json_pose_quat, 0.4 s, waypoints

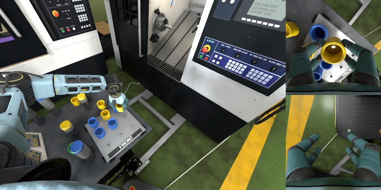R 87 -234 509, 0 0 -100, 0 100 0, 63, tips 19 -40 131, 19 40 131, -19 40 131, -19 -40 131. L 484 279 932, 15 3 -99, 9 -100 -2, 34, tips 19 25 130, 19 -25 131, -19 -27 131, -19 27 131. Base. Head 17 49. Camera 127 24 1507, 63 19 -75, 30 -96 0
{"right": {"position": [0.087, -0.234, 0.509], "rotation": [0.001, 0.000, -1.000, 0.000], "gripper": 0.063, "thumb": [0.019, -0.040, 0.131], "index": [0.019, 0.040, 0.131], "middle": [-0.019, 0.040, 0.131], "ring": [-0.019, -0.040, 0.131]}, "left": {"position": [0.484, 0.279, 0.932], "rotation": [0.011, -0.996, -0.044, -0.074], "gripper": 0.034, "thumb": [0.019, 0.025, 0.130], "index": [0.019, -0.025, 0.131], "middle": [-0.019, -0.027, 0.131], "ring": [-0.019, 0.027, 0.131]}, "base": [0.000, 0.000, 0.000], "head": [0.300, 0.850]}

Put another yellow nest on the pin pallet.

{"right": {"rotation": [0.001, 0.000, -1.000, 0.001], "thumb": [0.019, -0.039, 0.131]}, "left": {"position": [0.466, 0.255, 0.890], "rotation": [0.010, -0.996, -0.054, -0.069], "gripper": 0.019, "thumb": [0.019, 0.012, 0.126], "index": [0.019, -0.005, 0.124], "middle": [-0.019, -0.004, 0.123], "ring": [-0.019, 0.005, 0.124]}}
